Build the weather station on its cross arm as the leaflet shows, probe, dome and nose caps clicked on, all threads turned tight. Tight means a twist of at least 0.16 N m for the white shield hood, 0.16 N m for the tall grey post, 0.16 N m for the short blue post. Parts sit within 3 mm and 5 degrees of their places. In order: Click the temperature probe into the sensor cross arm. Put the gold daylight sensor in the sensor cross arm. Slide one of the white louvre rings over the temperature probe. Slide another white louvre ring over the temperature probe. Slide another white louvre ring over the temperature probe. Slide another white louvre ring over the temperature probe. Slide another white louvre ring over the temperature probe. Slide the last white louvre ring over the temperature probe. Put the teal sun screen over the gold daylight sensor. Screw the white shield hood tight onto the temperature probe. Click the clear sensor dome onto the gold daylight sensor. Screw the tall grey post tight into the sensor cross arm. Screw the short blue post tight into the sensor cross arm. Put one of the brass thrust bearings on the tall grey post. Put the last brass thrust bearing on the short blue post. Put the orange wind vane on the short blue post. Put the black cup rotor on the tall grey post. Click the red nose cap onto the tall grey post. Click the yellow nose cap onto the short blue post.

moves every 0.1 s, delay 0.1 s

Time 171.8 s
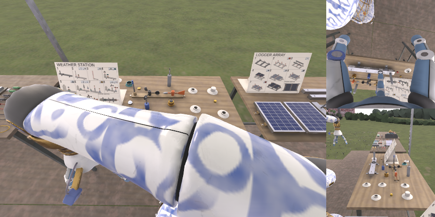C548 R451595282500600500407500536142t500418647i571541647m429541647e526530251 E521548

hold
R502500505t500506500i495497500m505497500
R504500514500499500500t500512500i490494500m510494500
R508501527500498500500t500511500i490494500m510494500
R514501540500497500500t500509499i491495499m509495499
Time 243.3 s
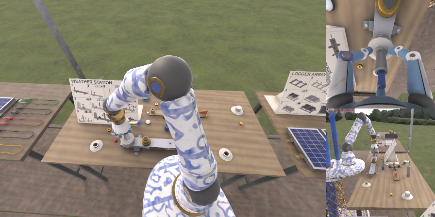C550 R444652335500600500459500409047t500469646i526515646m472517646e500538305 E486550

R472471499500502500500
R459491497500504500500
R454512497499504499500
R456525498500504500500
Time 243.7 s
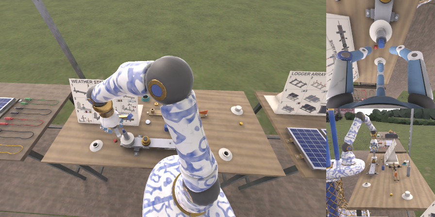C550 R430643334500600500455500411048t500468647i528516646m472516646e492542307 E486550

R459532498500504501500
R460535497500504501500
R461536497501504501500
R461535497501503501500
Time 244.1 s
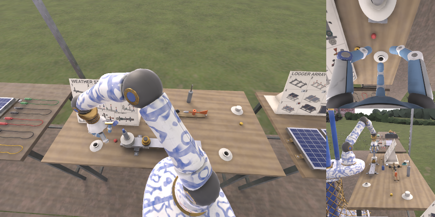C550 R412656333500600499450500413048t500468647i528516646m472516646e477556312 E486550

R462533498501503501500
R464529498501504501500
R471521498
R480512499500502501500
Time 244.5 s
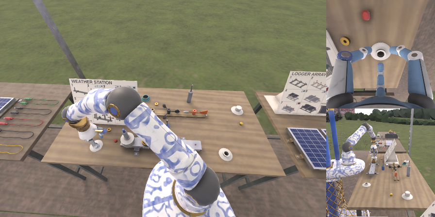C550 R396669332500600500446500416048t500468647i528516646m472516646e464570313 E486550

R490505500
R497501500
hold
hold
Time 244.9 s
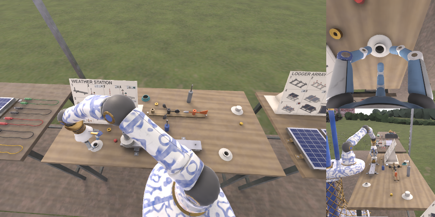C550 R392671332500600500445500417048t500468647i528516646m472516646e462573313 E486550

hold
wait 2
R501508501
R502516502
R502518502
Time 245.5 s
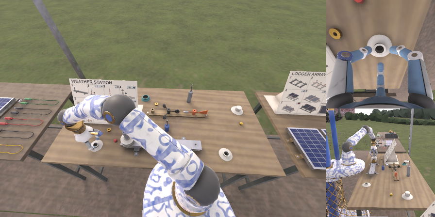C550 R392674332500600500445500417048t500468647i528516646m472516646e461575313 E486550

R501515501
R501509500
hold
hold
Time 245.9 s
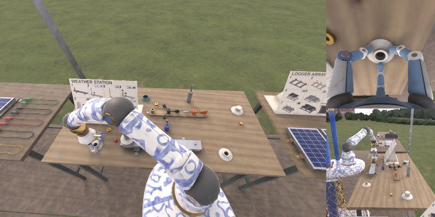C550 R393679333500600500445500417048t500468647i528516646m472516646e461577314 E486550

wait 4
Rt500505500i496498500m504498500
hold
Rt500505500
Rt500505500i496498500m504498500
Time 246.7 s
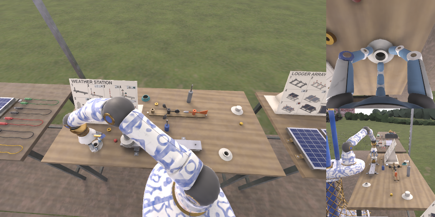C550 R393679333500600500445500417040t500473647i525514646m475514646e461577314 E486550

Rt500505500i497498500
Rt500505500i497498501m504498501
R500500500t500506500i496498500m504498500
Rt500500499i496497500m504497500
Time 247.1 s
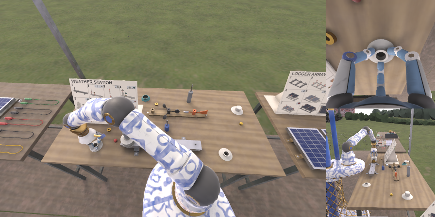C550 R393679333499600500445500417034t500477647i522513647m478513647e461576314 E486550

Ri495497499m505496499
Rt500508497i493496497m507495497
Rt500514495i487493494m513493494
Rt500519493i482490491m518490491
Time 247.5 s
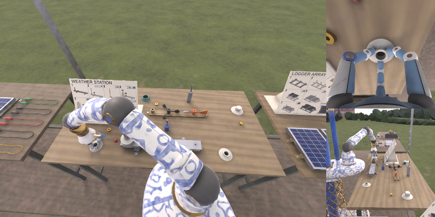C550 R393679333499600500445500417030t500478647i521512647m480512647e461576314 E486550

R501494500t500517493i482490491
R502482500m517489491
R507468500500501499500
R515458501500503499500i482489491e516469492
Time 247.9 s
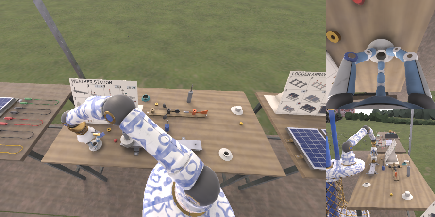C550 R394671333500600500444500417029t500479647i520512647m480513647e463571313 E486550

R522454501500505500500
R526454501500506500500
R530456501500506499500
R532458502500506499500
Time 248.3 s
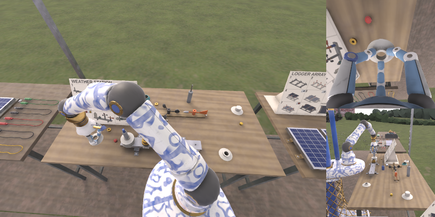C550 R405652333500600501437500422029t500479647i520512647m480513647e475555309 E486550

R535460502500507499500
R537462502499507499500
R540465502499508499500
R543469502499509499500
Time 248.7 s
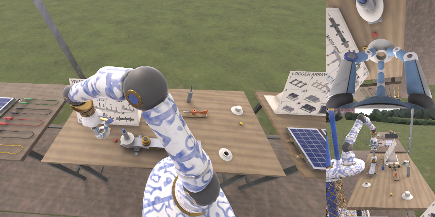C550 R421636334500600501429500429029t500479647i520512647m480513647e489542303 E486550

R545477502500509499500
R546488502500509499500
R539497502499508499500
R527504502499505499500
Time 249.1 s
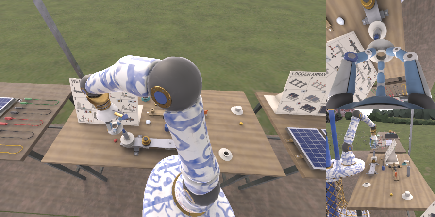C550 R440630335500600501421500439029t500479647i520512647m480513647e502534295 E486550

R514506501500503499500
R505503500
Ri483488490m517488490
hold
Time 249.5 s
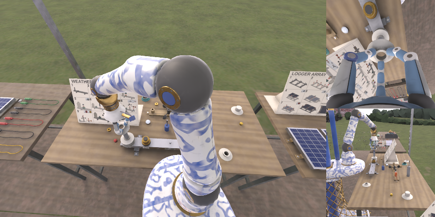C550 R444631335501600501419501441029t500479647i520512647m480512647e504533294 E486550

hold
R500500500
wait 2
R501508501
R501516501
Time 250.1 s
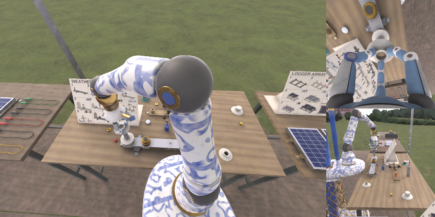C550 R444632335501600501419501441029t500479647i520512646m480512646e503534295 E486550

R501519501
R501518500
R500514500
R500511500
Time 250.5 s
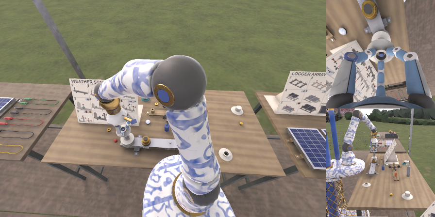C550 R444640335501600500419501441029t500479647i520512646m480512646e501535298 E486550

R500514499
R500521500
R500524500
R500526500
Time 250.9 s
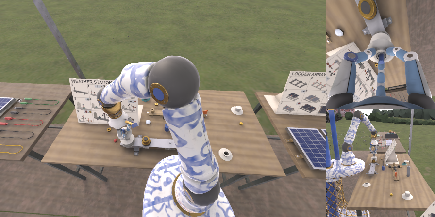C550 R444647335501600500419501441029t500479647i521512646m481512646e498537301 E486550

R500522500
R501515500
R501507500
R500502500
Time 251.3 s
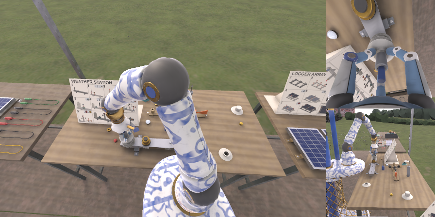C550 R444655335501600500419501441029t500479647i521512646m481512646e496540304 E486550

Rt500515493i482489491m516487491
hold
hold
R500500500
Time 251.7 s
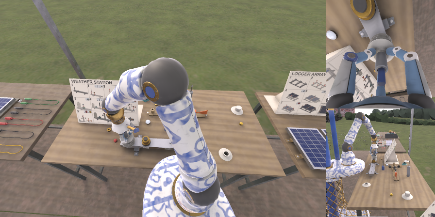C550 R444655335501600501419501441029t500479647i521511646m481512646e496540304 E486550

hold
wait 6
Rt500511496i487492495m511491495
R500501500t500503499i496498499m503497499
Rt500499500i501500500m499500500
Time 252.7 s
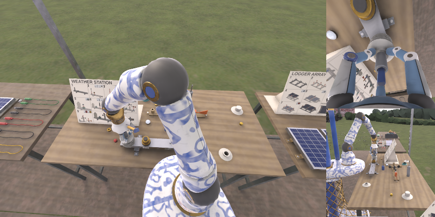C550 R444655335501600501419501441030t500478647i521512646m480512646e496540304 E486550

Rt500499500i501501500m499501500
Rt500499500i502501500m499501500
R501499500t500498500i502501500m498501500
R501487501t500492499i505503500m494503500
R503473502500501500500t500492499i506504500m493504500
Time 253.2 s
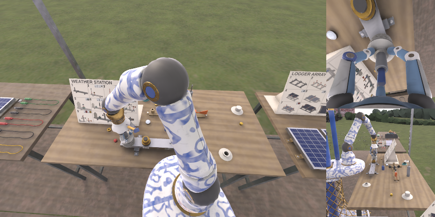C550 R444653335501600501419501441038t500474647i524514647m477514646e497539303 E486550

R513464507500504500500i504502500m496502500
R525462513500508500500m498501500
R536470519500512500500
R544481522499514500500
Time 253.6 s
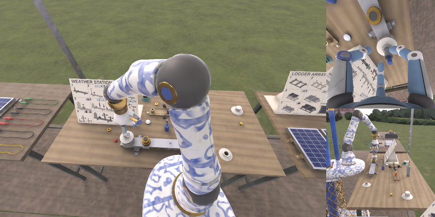C550 R454638341500600501413501451048t500468646i528516647m473516647e506533296 E486550

R548492523499516500500
R550499523500517499500
R550504521500517499500
R550507520500517499500
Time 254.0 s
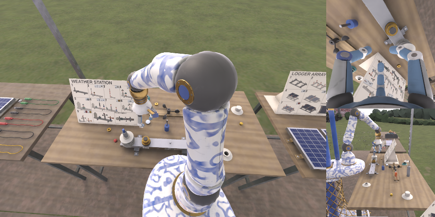C550 R476637350500600500403500474048t500468646i528516647m472516647e513531294 E486550

R551510517500517499500
R552512514500517500500
R552514511501517500500
R553515508501518499500
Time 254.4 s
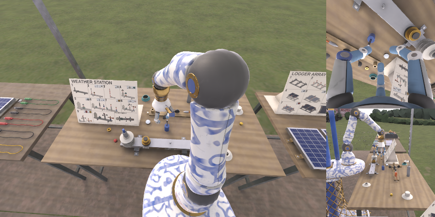C550 R498642357499600500400499500048t500468646i528516647m472516647e518531296 E486550

R552516504500518499500
R552517500500518499500
R551517496500518499500
R551518491500518499500
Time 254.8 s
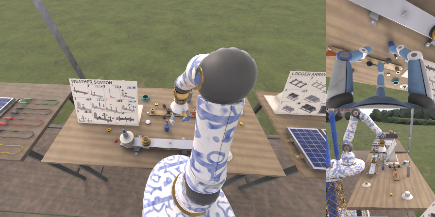C550 R521650357499600500404499527048t500468646i528516647m472516647e523532299 E486550

R550518487500518499500
R549518484500518499500
R548517480500517499500
R547517477500517499500
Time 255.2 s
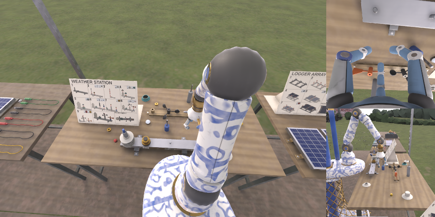C550 R542658351499600500415500552048t500468646i528516647m472516647e529533301 E486550

R545517474500517499500
R544516473500517499500
R544515471500516499500
R543514469500516499500
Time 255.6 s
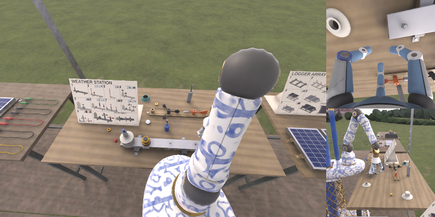C550 R562665339500600500431500572048t500468646i528516647m472516647e537535303 E486550

R542513467499516500500
R541511467499515500500
R536509471500514499500
R530507475500512499500
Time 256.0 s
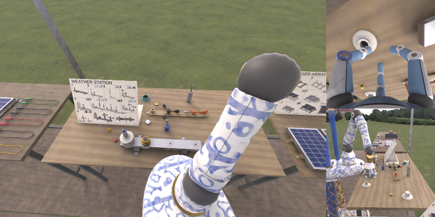C550 R579670326499600500449499586048t500468646i528516647m472516647e547537303 E486550

R520504483500507499500
R510502491500504499500
R503500497
hold
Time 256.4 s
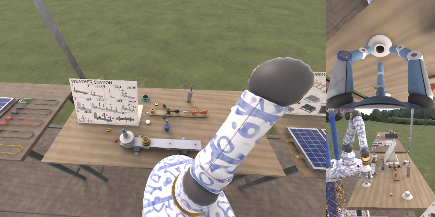C550 R585671321500600500456500590048t500468646i528516647m472516647e551538302 E486550

hold
hold
R500500500
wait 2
R500505500e501503507
R500510499499500500500e505506510
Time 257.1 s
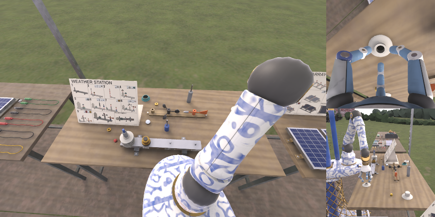C550 R585672321500600500456500590048t500468646i528516647m472516647e551539303 E486550

R500514500e510508509
R500516500e512509508
R499513499e510508506
R499509500e507505504
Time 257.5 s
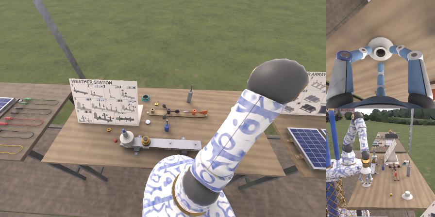C550 R585678321500600499456501590048t500468646i528516647m472516647e556542307 E486550

Re504503502
R500501500
hold
hold
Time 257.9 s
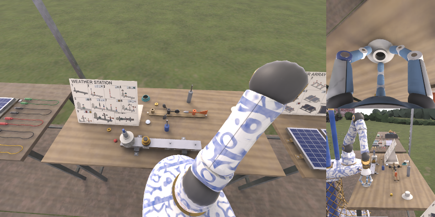C550 R585680321500600499456501590048t500468646i528516647m472516647e557543307 E486550

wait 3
Rt500504500i495498500m504497500
hold
Rt500504500m504497500
Rt500504500i496497500m504498500
Rt500504500i496497500m504498500
